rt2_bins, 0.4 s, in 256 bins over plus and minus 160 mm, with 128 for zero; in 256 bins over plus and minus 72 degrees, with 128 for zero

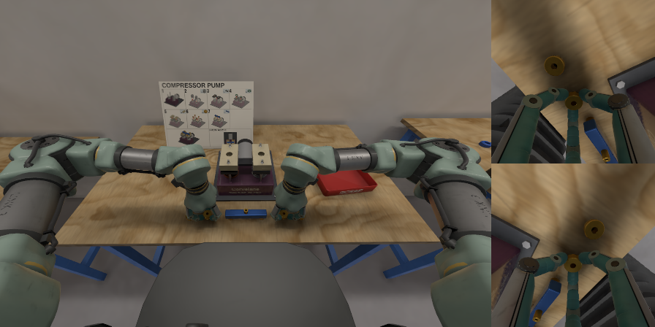R 371 -126 28, 0 0 -100, -100 -4 0, 22, tips 0 -19 146, 16 9 146, -17 9 146. L 370 127 27, 0 0 -100, 100 4 0, 21, tips 0 19 146, 15 -8 146, -17 -10 146. Base. Head 0 45. Camera 107 0 529, 70 0 -71, 0 -100 0

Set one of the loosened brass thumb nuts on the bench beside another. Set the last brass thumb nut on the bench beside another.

0 128 128 127 128 128 128 243 128 122 131 135 133 133 121 133 133 128 128 126 128 128 127 244 128 133 131 135 124 131 119 123 133 128 128 128 128 128
